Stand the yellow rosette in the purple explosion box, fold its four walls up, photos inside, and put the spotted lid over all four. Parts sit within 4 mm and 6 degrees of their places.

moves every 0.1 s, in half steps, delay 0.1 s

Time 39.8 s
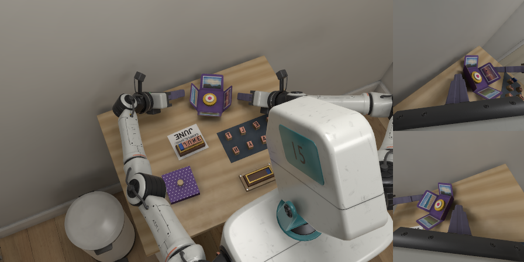C563 R531811444445567549583552521000e642755401 L481811447561558554579447469000e463759340

R500500500 L498500499
R500496500 L496500499499502502514
R501484498503490497500 L488496490504508507500
R499468498507480491500 L479490480509514513533
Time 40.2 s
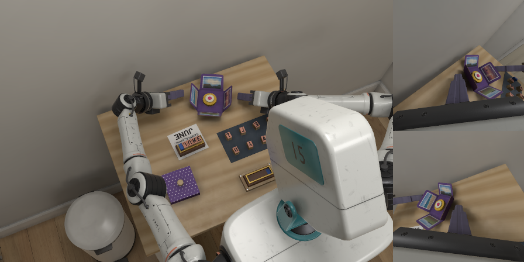C563 R531810444444567548582551524000e643754401 L480811447560559553579450466000e462759340

R497456497510472488500 L467490468512518518500
R492452498511468489510 L464486465515522521540
R488462499511466489508 L462484465516524523532
R480472498512466487514 L462484466514524525532
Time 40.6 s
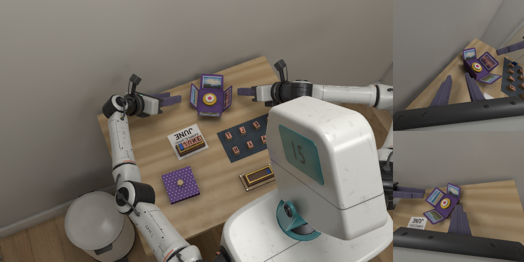C563 R530801444440569541579541546000e644747402 L472808439559563551579467449053e454760333

R471482500512466487500 L462486465514524523500
R464492502512466487521e467484520 L462484466514524523520
R462498502512466487500e463484521 L460486464514524523500
R460498501512468487524 L462486466514522523510
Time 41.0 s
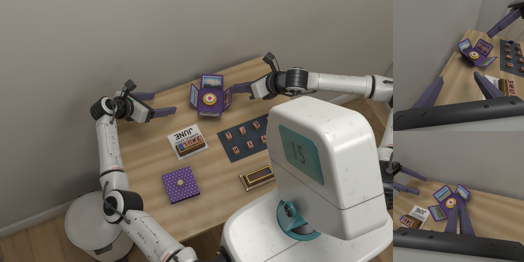C563 R522798444438572531567529568022e637743406 L464804432556568548573488433092e447759327

R460500501512468487500 L468490472512518518500
R462500502514466487509 L476492481509514513500
R462500504514466487500 L488494490504508507500
R462500504512466487509
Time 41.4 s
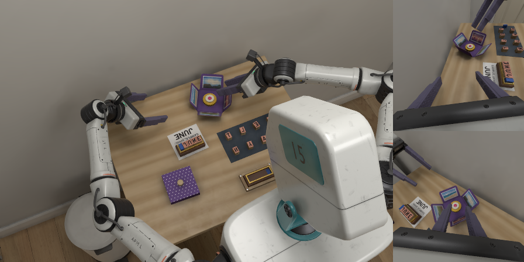C563 R514798444438575523550515585040e628742410 L458803427553571547566500425102e443758324

R462500502512466487500
R462502502512468487508
R464514502511470489500 L500500500
R470530502511472491500
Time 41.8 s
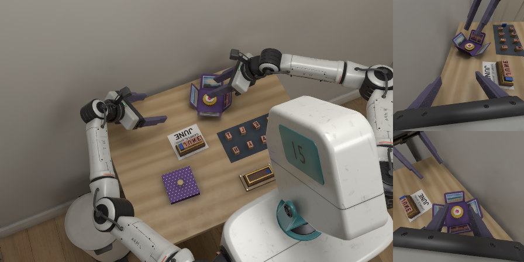C563 R505799445441580514528504596057e617741412 L458803427553571546566500425102e443758324

R483548501506484493500
R494556500503494497500
R500556500
R502548501
